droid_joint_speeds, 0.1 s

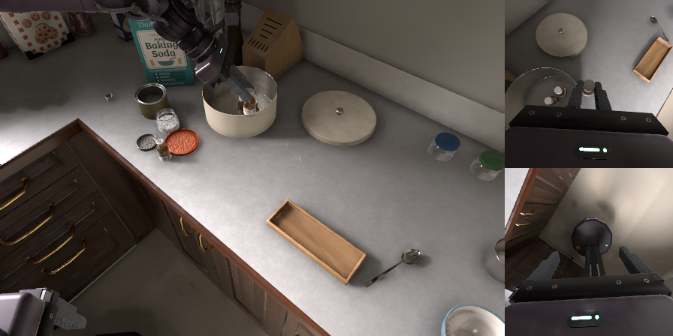R joints 157 13 -112 121 -46 52 -153, 307 14 272, 0 0 -100, 0 -100 0, 110. L joints 34 103 -40 94 -44 16 87, 513 553 169, 62 -11 -78, -17 -99 1, 20. Torso joints 775. Camera 498 -16 645, 3 60 -80, 100 -6 -1

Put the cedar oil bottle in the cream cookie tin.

[0.00, 0.00, 0.00, 0.00, 0.00, 0.00, 0.00, 0.00, 0.01, 0.22, -0.35, -0.42, 0.24, 0.53, -0.28, 1.00, 0.000]
